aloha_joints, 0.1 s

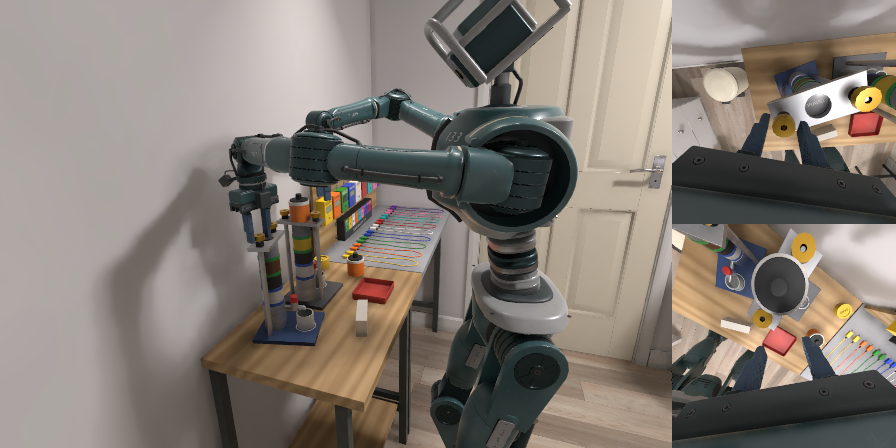R joints 119 47 -116 103 -72 83 17, 455 -229 341, 1 0 -100, 55 -84 1, 50. L joints 97 4 -99 54 101 -88 18, 568 16 300, 0 0 -100, -51 -86 0, 39. Torso joints 484. Base. Camera 209 846 608, 18 -93 -31, -98 -18 -5
[1.699, 0.070, -1.721, 0.943, 1.762, -1.534, 0.322, 0.36, 2.085, 0.828, -2.018, 1.802, -1.257, 1.445, 0.297, 0.45, 0.484, 0.000, 0.000, 0.000]

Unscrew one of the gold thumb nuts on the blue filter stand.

[1.696, 0.069, -1.715, 0.943, 1.754, -1.539, -0.174, 0.36, 2.085, 0.828, -2.018, 1.803, -1.258, 1.445, 0.298, 0.45, 0.484, 0.000, 0.000, 0.000]
